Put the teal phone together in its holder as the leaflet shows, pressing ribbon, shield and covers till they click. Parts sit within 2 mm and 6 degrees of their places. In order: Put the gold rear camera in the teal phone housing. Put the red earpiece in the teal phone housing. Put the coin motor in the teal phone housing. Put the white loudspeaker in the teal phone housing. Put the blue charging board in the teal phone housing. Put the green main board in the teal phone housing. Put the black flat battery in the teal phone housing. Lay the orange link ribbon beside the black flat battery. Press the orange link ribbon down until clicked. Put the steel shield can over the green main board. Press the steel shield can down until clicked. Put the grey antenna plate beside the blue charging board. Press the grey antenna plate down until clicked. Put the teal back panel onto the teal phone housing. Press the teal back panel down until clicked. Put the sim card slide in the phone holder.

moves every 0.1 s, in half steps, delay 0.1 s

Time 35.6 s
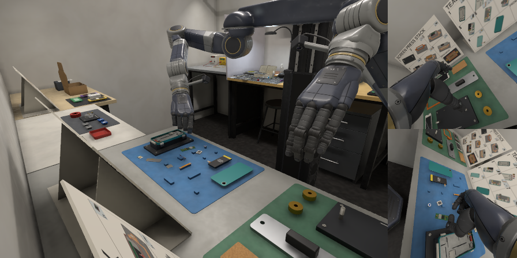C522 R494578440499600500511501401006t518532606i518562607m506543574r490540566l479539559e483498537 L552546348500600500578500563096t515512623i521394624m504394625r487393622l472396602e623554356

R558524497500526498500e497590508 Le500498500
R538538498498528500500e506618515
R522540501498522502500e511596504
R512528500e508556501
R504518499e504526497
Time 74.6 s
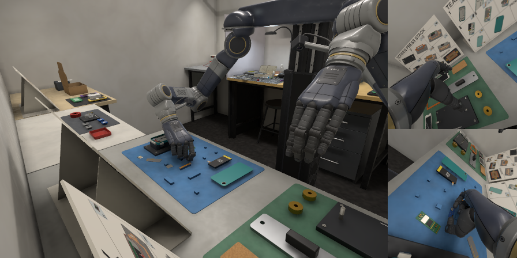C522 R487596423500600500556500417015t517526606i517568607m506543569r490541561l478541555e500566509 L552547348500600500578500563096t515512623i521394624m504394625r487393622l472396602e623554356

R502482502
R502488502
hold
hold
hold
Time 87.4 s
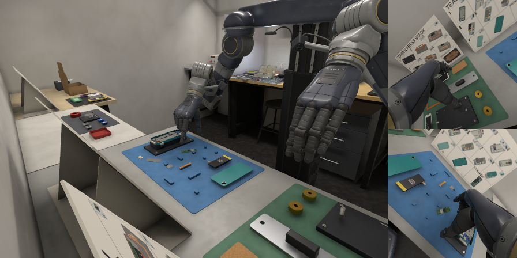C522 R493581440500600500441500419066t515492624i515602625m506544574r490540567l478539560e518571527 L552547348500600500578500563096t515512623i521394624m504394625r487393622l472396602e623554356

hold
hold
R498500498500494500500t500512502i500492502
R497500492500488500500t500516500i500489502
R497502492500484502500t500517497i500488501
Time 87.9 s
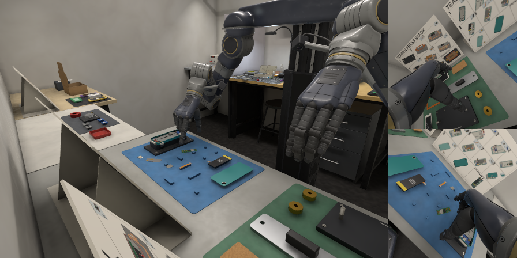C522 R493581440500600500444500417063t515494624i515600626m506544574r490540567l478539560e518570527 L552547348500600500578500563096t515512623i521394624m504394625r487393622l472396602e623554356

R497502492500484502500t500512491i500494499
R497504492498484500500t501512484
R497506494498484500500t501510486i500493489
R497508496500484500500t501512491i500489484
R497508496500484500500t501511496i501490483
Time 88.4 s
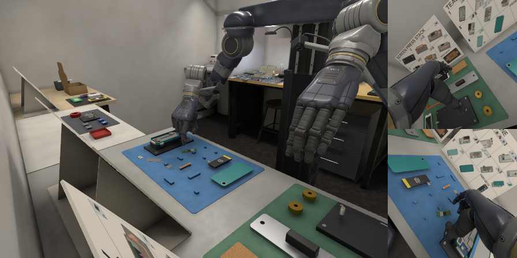C522 R492582437499600500457500410033t516516608i515585621m506544574r490540567l478539560e515569528 L552547348500600500578500563096t515512623i521394624m504394625r487393622l472396602e623554356

R500508498500486500500t500506499i501491490
R500508498500486500500t500503500i501490497
R500510498500484500500
R500510500498484500500t500499500
R500510500498484500500t500499500i500496500
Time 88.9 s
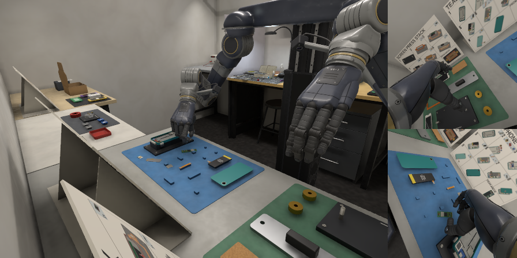C522 R492585436500600500470500405018t517524607i517570608m506544574r490540567l478539560e513567530 L552547348500600500578500563096t515512623i521394624m504394625r487393622l472396602e623554356

R500510500500484500500t500502500
R500510500500484500500t500504500i500498500
R500510500500486500500t500502499i500497499r500500499
R502510502t501506498i502492497m501500498r500500497l501501498
R502512502500498500500t500500499i500498499m501500500r500500499l501500500
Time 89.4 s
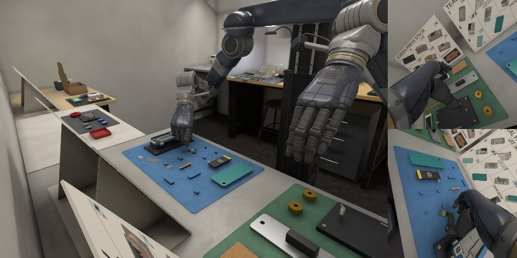C522 R491588436500600500485500401014t517526606i517566608m506543574r490540566l478539560e512565531 L552547348500600500578500563096t515512623i521394624m504394625r487393622l472396602e623554356

R502510502t501500501i500502501m500500501r500500501
R502506502l500500501
R500504500t500500501
R500504500
hold
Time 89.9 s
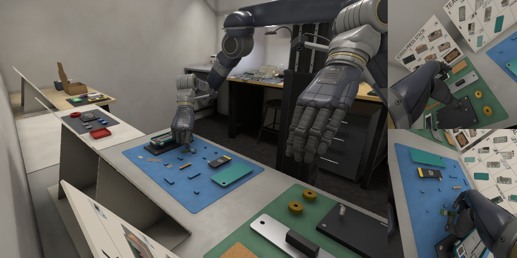C522 R491590436500600500485500401013t518527607i518567608m506543574r490540566l479539560e513566532 L552547348500600500578500563096t515512623i521394624m504394625r487393622l472396602e623554356

R502502502
hold
hold
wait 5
R502514500500506500500t500498500i500501500
R502526498500512500500
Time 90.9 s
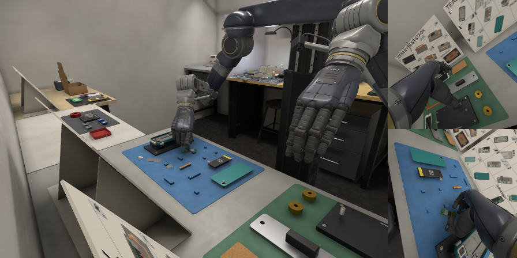C522 R491591436500600500485500401012t517528607i518567608m506543574r490540566l479539560e513566532 L552547348500600500578500563096t515512623i521394624m504394625r487393622l472396602e623554356

R502524500
R502516502
R500508502
hold
Ri499501500
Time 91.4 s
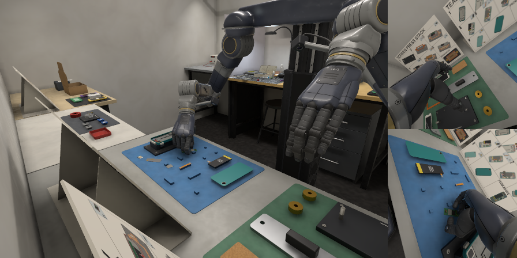C522 R492596435500600500480500402015t517526607i518567608m506543574r490540566l479539560e517568532 L552546348500600500578500563096t515512623i521394624m504394625r487393622l472396602e623554356

hold
Rt500505500i500496501
Ri500496501
R500500502
Rt500503500i500495500
Ri501495500
Ri501495500
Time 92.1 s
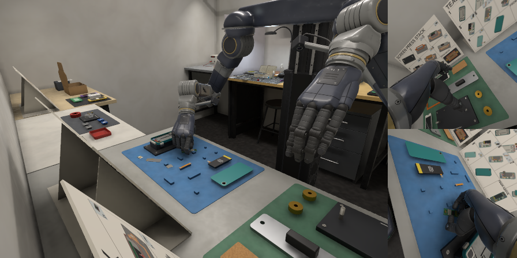C522 R491596435500600500480500402009t517530607i517565608m506543574r490540566l479539560e517568532 L552547348500600500578500563096t515512623i521394624m504394625r487393622l472396602e623554356

R502500502t500502500i500499500
Rt500501500
Rt500500499i500497499m500500499r500500498l500500499
Rm500500497r500500497l500500497
Rt501501499i501496499
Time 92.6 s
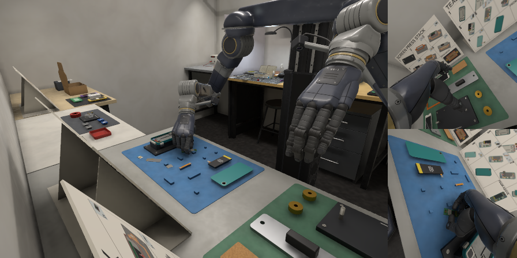C522 R492596435500600500480500402006t517532607i518563608m506543574r490540566l479539560e517568532 L552547348500600500578500563096t515512623i521394624m504394625r487393622l472396602e623554356

Rm500500497r500500497
R500494502m500500497r500501498l500501498
R502486502r500501498
R502482502t500502500i500498500
R500484502i500498500r500501499
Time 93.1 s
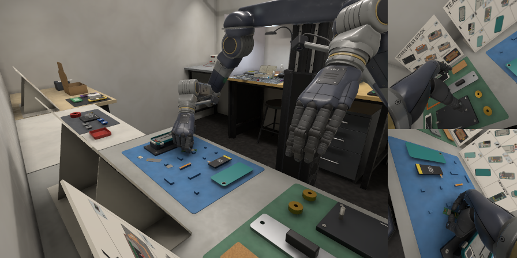C522 R492594435500600500480500402003t518533605i519559607m506543569r490541562l478540556e516568531 L552547348500600500578500563096t515512623i521394624m504394625r487393622l472396602e623554356

R500490502t500504501i500496501m500500505r500499505l501499504
Ri500496501
Rt499504500i500495500
Ri501495499l500500501
Rt500503500
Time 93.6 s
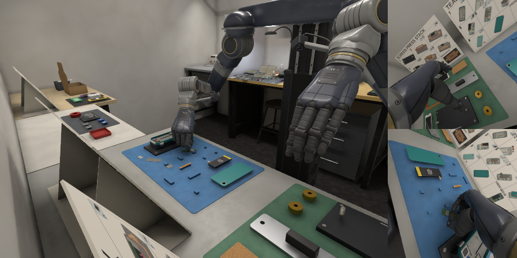C522 R492592435500600500480500402000t518537606i519554608m506543573r490540566l479539559e515567531 L552547348500600500578500563096t515512623i521394624m504394625r487393622l472396602e623554356

Rt500503500i500498500
R500498502t500496500i498508500
R496496503500496500500t500488501i498515500
R492494501500492500500
R492494501500490500500i499508500
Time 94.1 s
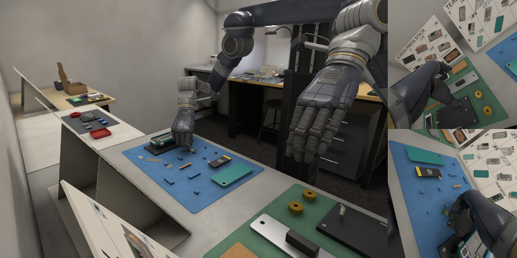C522 R491592436500600500481500402001t517535606i518558608m506543574r490540566l479539559e515567531 L552547348500600500578500563096t515512623i521394624m504394625r487393622l472396602e623554356

R494494503500490500500t500498499
R496494503500492500500
R498496502500494500500
R500498500500496500500
hold
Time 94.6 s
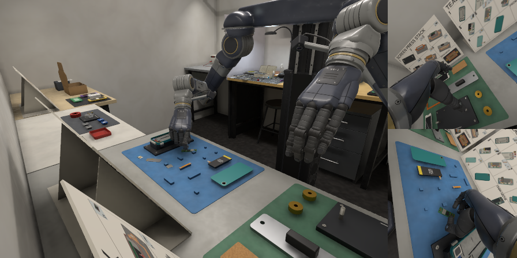C522 R490591436500600500489500401012t517528606i517566608m506543574r490540566l479539559e511565531 L552547348500600500578500563096t515512623i521394624m504394625r487393622l472396602e623554356

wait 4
R502500502
hold
hold
R500502502
R500514502
R502526502
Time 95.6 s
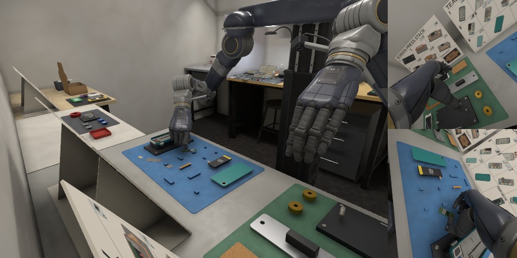C522 R489591436500600500490500401012t517528606i517566608m506543574r490540566l479539559e511565531 L552547348500600500578500563096t515512623i521394624m504394625r487393622l472396602e623554356

R502524502
R500516502
R502508502
hold
R500502502500498500500
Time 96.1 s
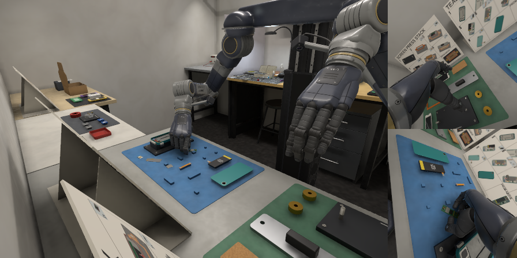C522 R490596436500600500490500401012t517528606i517566607m506543574r490540566l479539559e514566532 L552546348500600500578500563096t515512623i521394624m504394625r487393622l472396602e623554356

hold
R502502502500500500500
hold
Rt500504500i500497501
R502500502t500505500i500496501
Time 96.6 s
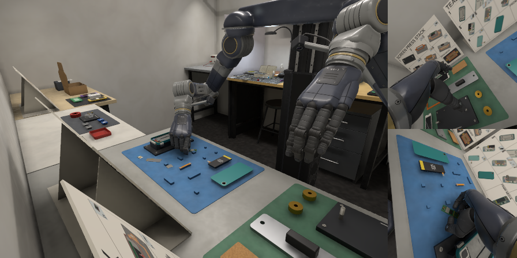C522 R490596436500600500490500401012t517528606i517566607m506543574r490540566l479539559e514566532 L552547348500600500578500563096t515512623i521394624m504394625r487393622l472396602e623554356

hold
R501500504i500495500
Ri500495500
Rt500501500i500495500
Rt500498499i500499499
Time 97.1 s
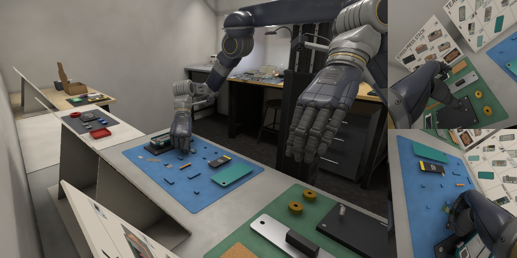C522 R490596436500600500490500400005t517532606i518562608m506543574r490540566l479539559e514566532 L552547348500600500578500563096t515512623i521394624m504394625r487393622l472396602e623554356

Rt500500499i500498499m500500498r500501498l500500498
Rt501502499i501497499m500500497r500500497
Rm500500497l500500497
Rm500500497r500500497
Ri500497499l501501498
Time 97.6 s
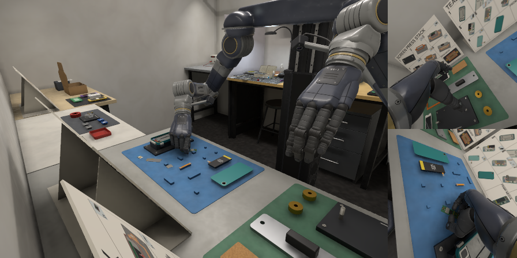C522 R490596436500600500490500400005t517532606i518561608m506543571r490540564l479539558e514566532 L552547348500600500578500563096t515512623i521394624m504394625r487393622l472396602e623554356

hold
Rm500501499r499501498l500501499
hold
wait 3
R500494502
R502486502
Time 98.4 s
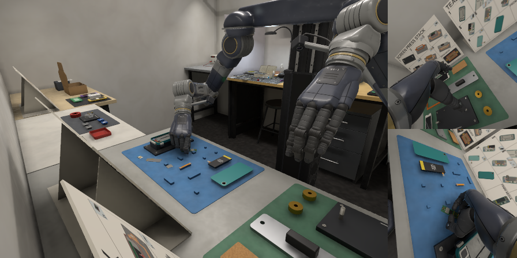C522 R490596436500600500490500400006t518532606i518561608m506544568r490541561l478540555e514566532 L552547348500600500578500563096t515512623i521394624m504394625r487393622l472396602e623554356

R502482500
R502484500
R502490502
R500494502
hold
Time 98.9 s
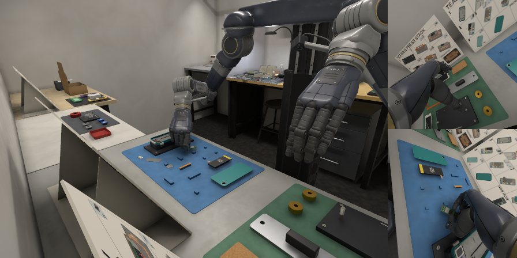C522 R490592436500600500490500400006t518532607i518561608m506544568r490541561l478540555e512565532 L552547348500600500578500563096t515512623i521394624m504394625r487393622l472396602e623554356

hold
R498480502500490500500
R495462505500482500500
R484460513500474498500t499502499
R474466518502468498500
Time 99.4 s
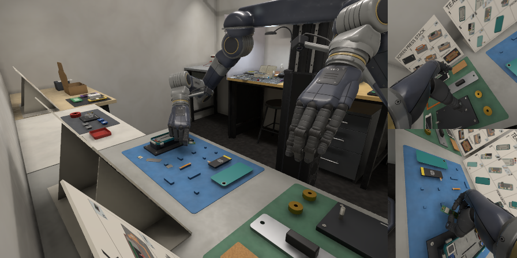C522 R488587436500600500499500400006t518532607i518561608m506544568r490541561l478540555e508563532 L552547348500600500578500563096t515512623i521394624m504394625r487393622l472396602e623554356

R465474521502466498500t500502499
R461484524500466498500i500498500
R459492526500466500500t500504501i500496501m500499506r500499506l501499505
R459498526502466500500
R459500524502466498500t500503501i501496500m500500505
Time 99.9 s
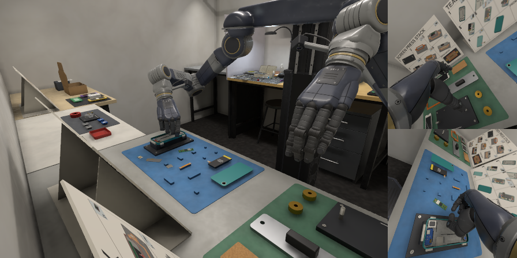C522 R479582442501600501528501404000t518535605i518557608m506544569r490541562l478540556e498554532 L552547348500600500578500563096t515512623i521394624m504394625r487393622l472396602e623554356

R459500524500466498500t500503500i501495499r500500501e468470491
R469500521500474500500
Rt500503500i500498500
Rt500504500i500499500
R502500502t500504500
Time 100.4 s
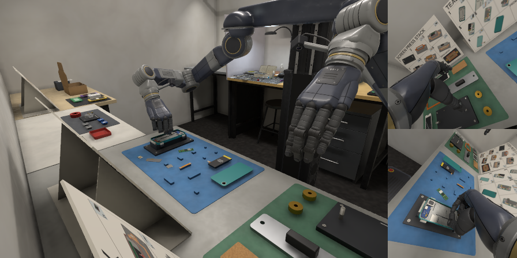C522 R470582447502600502551501414000t518539607i519552608m506544574r490540566l479539560e492548530 L552547348500600500578500563096t515512623i521394624m504394625r487393622l472396602e623554356

Rt500502498i500497498m500500499r500500499l500500499
R502498500m500500497r500500497l500500497
R502490500
R502480502m500500497r500500497
R502484502m500500497r500501498l500501498
Rm500500497r500501498
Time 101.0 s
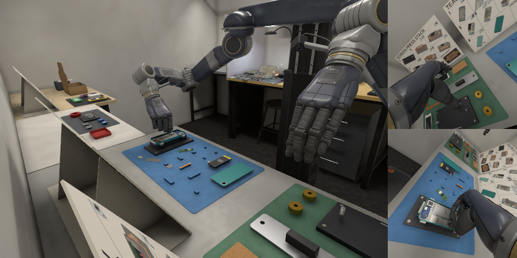C522 R470581447502600502551501414000t517540606i519551607m506544572r490540564l479539557e491547530 L552547348500600500578500563096t515512623i521394624m504394625r487393622l472396602e623554356

Rr500501498
Rl501500499
Ri500498499
Rt505503501i499504504m500500502
Rt527516500i497532513m499502524r500497509l500500502
Rt541531492i500566507m497535554r498512544l500500522
Rt540543479i503579489m496589544r493558558l492525546
